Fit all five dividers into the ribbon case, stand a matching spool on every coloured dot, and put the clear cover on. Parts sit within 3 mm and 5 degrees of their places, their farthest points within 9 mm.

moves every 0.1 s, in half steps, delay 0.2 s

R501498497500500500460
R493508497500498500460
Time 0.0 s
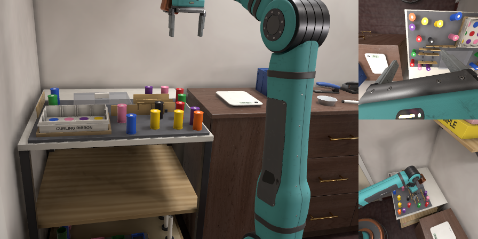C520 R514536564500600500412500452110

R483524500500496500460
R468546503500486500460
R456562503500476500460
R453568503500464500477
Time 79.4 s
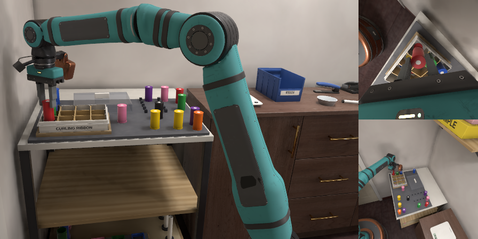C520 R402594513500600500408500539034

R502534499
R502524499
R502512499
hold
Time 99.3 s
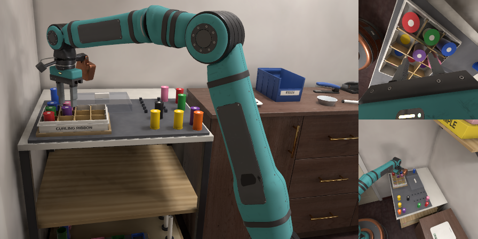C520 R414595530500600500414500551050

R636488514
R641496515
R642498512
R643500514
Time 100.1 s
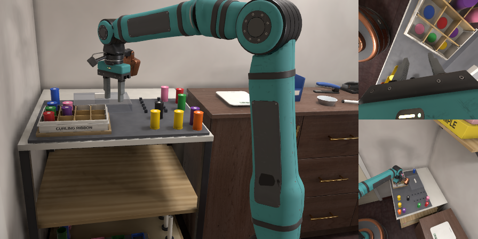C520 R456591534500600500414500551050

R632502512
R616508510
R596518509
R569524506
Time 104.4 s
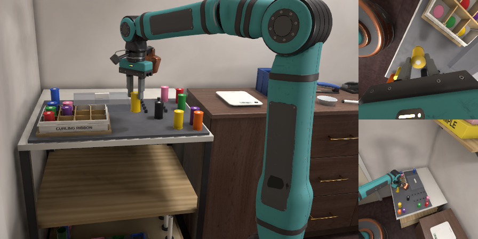C520 R472588531501600500414501551034

R369496461
R369498461
R368498460
R372498462
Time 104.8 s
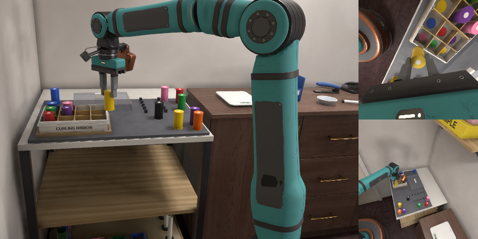C520 R447585525501600500414501551034

R380500463
R395508468
R414518474
R439524481
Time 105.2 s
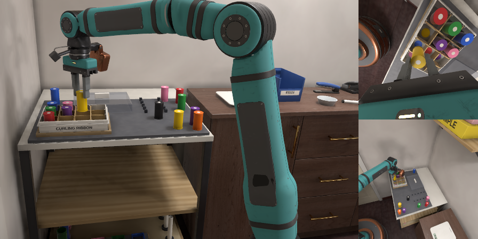C520 R426586519501600500414501551034

R465526488
R484520494
hold
hold
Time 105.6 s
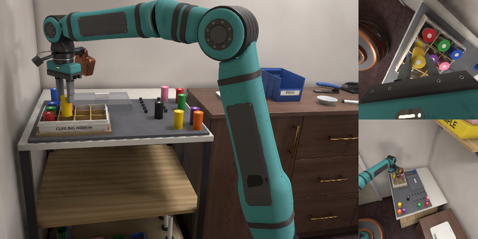C520 R416590517500600500414501551034

R502498499
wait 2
R503508501
R503520501
R503536501
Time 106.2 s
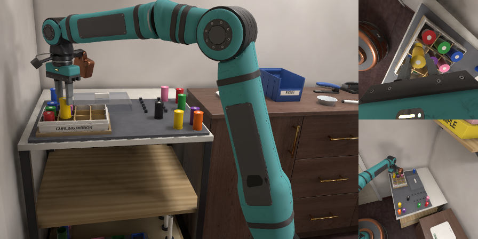C520 R415591516500600500414500551034

R502544499
R503548498
R502544499501500502500
R503534498
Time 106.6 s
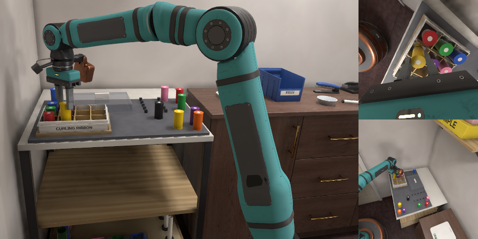C520 R415596517500600500414500551034

R503524501
hold
hold
hold
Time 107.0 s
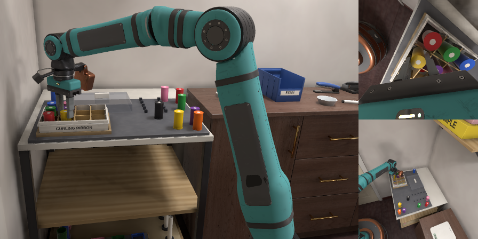C520 R415603516500600500414500551034

R502500499500500500516
hold
hold
hold
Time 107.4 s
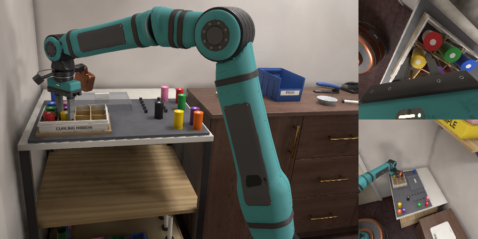C520 R415604517500600500414500552049

R503492498
R503476498
R506454501
R518432505
R538422513
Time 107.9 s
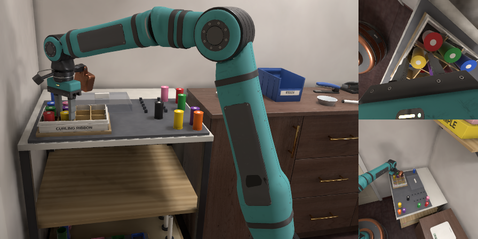C520 R415603516500600500414500551050

R574438522500498500500
R605462532
R626484539500496500500
R636492543500496500500
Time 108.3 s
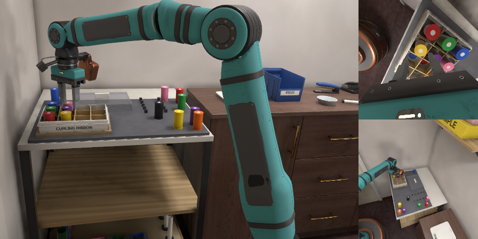C520 R420593518500600500414500551050

R639496543502494499500
R639498543502494499500
R639500543502494499500
R639500543500494500500
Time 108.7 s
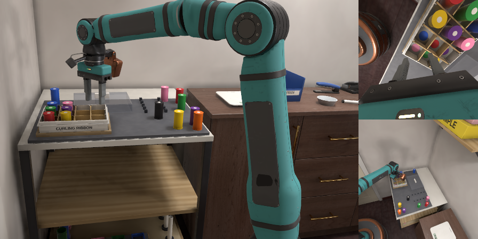C520 R441591525500600500413500549050

R640500545500494500500
R640498545
R639498543502494499500
R639498543
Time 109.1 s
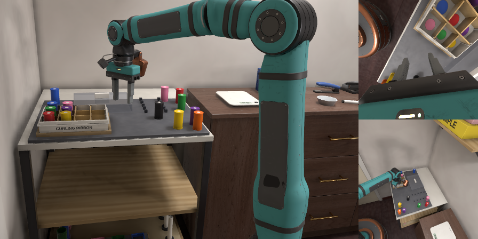C520 R464591532499600500411499546050

R639500543502494499500
R640500545502494499500
R639500543501494497500
R637500544501494497500
